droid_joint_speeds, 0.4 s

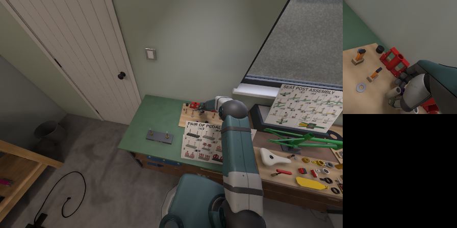R joints -19 64 75 3 0, 710 241 56, 0 0 -100, 95 33 0, 30, tips 15 24 124, 23 69 125, 7 69 125. Torso joints 713. Base. Head 25 52. Camera 8 205 858, 56 26 -79, 42 -91 0

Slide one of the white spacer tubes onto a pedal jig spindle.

[0.00, 0.00, 0.00, 0.00, 0.00, 0.84, 0.000, 0.022, 0.000, 0.000, -0.021, 0.000, 0.000, -0.023, 0.000, 0.000, 0.000, 0.000, 0.000, 0.00, 0.00]
